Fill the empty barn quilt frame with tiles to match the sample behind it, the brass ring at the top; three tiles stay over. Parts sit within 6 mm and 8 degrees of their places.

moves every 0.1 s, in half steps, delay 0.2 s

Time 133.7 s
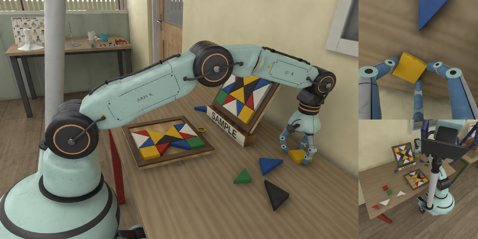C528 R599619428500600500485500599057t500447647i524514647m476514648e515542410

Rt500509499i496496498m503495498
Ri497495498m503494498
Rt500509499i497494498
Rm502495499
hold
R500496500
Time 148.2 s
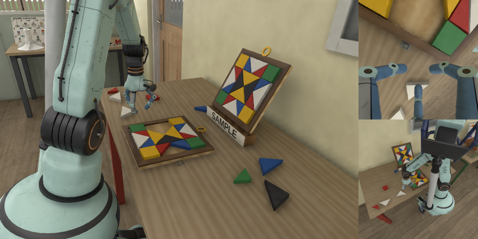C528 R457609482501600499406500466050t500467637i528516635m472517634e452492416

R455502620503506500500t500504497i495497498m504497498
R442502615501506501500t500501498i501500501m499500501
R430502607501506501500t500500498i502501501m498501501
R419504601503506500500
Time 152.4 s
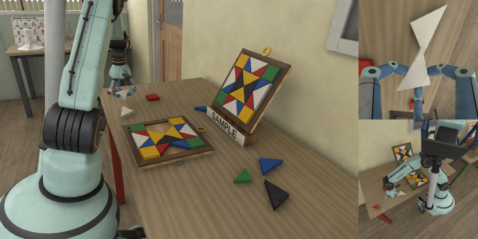C528 R434610521500600502400499501040t500469633i523513632m476514632e445504444

R569500394497538500500i496495498
R569500394497538500500
R567500396497538500500
R567500396499538499500
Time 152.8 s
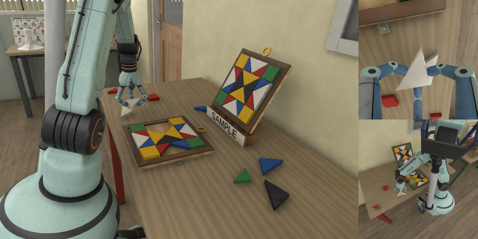C528 R451610495499600501406499533040t500469633i523513632m476513632e451495426

R569500394499538499500
R567500393497538500500
R569500394497538500500i497495498
R569500394497538500500
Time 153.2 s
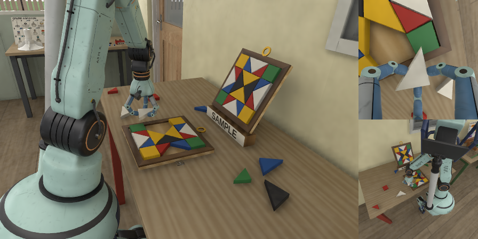C528 R465611472499600502419498559040t500469633i523513632m476513632e452490408

R569500394497536497500
R569504394497536497500
R569508394496538498500
R561512407496534498500
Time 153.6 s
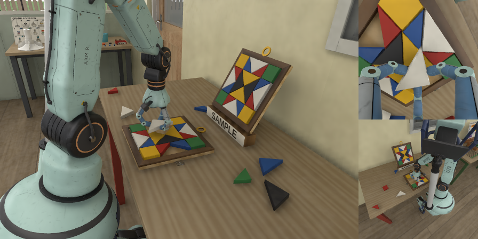C528 R478611451498600502436498577040t500469633i523512632m476513632e447487396

R549516426497526500500
R532514455499516499500
R515506481
hold
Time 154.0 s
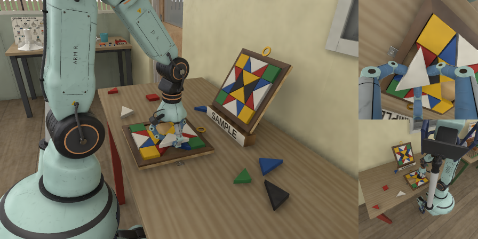C528 R492613429499600502460498592040t500469633i523512632m476513632e445487395

R501500499496500498500
hold
hold
hold
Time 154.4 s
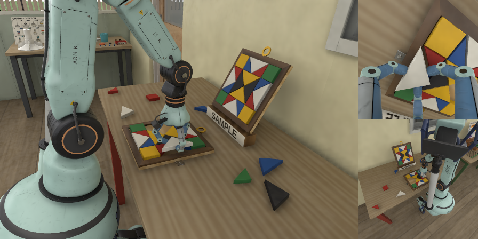C528 R494614426499600501463499593040t500469633i523512632m476513632e446487396

R499504501
R499510501
R500512500
R499512501
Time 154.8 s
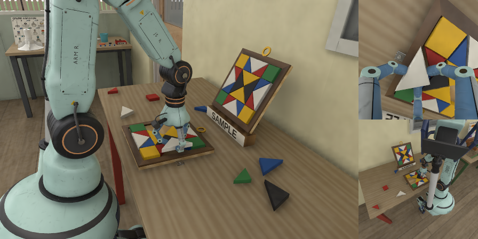C528 R494615426500600500463500593040t500469633i523512632m476513632e446487396

R497508506
R495504510
R497500508503500500500
hold
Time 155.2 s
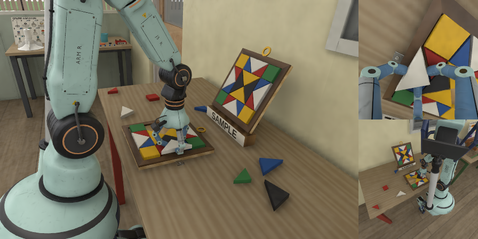C528 R494617427500600500463500593040t500469633i523512632m476513632e448487397

R500500500500500500500
hold
hold
hold
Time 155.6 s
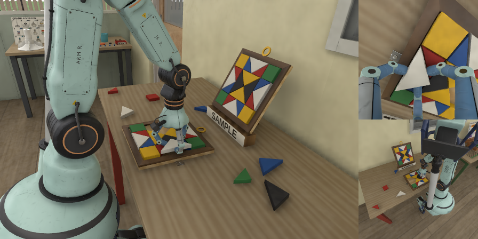C528 R493617428500600501462499593040t500469633i523512632m476513632e448487397

Rt500504498i499498499m502497499
Rt500499500i499500500m501500500
Rt500498503i502501500m498501500
Rt500498503i502501500
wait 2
Rt500501498i503502501m497502501
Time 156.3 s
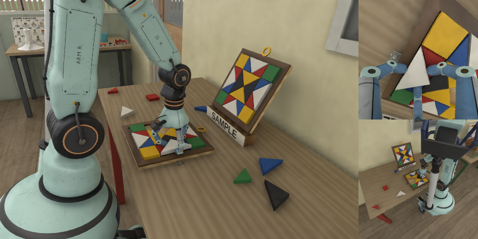C528 R493617428500600500462499593045t500466636i525513632m474514632e448487397

hold
Rt500501498i502502501m498502501
hold
hold
R500480500
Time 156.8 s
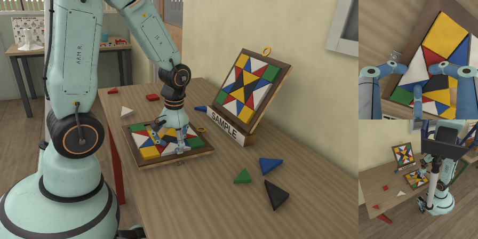C528 R493617428500600500462499593048t500467634i528515633m472515633e448487397

R503462497500502500500
R519468485500516500500
R543486469500534500500
R569494454499556501500
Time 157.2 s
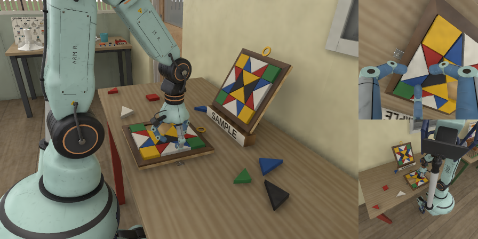C528 R494612427500600501464499593048t500467633i528516633m472516633e445487395

R585496442499570501500
R594498434499576499500
R594500434499576499500
R594502434499576499500
